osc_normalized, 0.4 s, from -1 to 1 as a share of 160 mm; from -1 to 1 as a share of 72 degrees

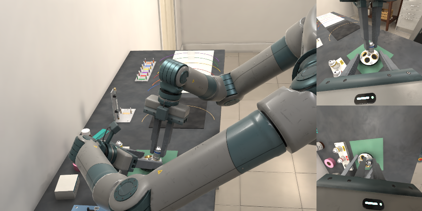R 539 -16 898, 20 15 -97, -98 8 -19, 23. L 563 8 874, -39 -75 -54, -89 46 0, 75. Base. Camera 85 1085 1650, 33 -83 -45, -94 -34 -7

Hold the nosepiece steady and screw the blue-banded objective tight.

[0.002, -0.002, 0.002, -0.003, 0.004, 0.000, 0.34, 0.000, 0.000, 0.000, 0.000, 0.000, 0.000, -0.05, 0.000, 0.000, 0.000]
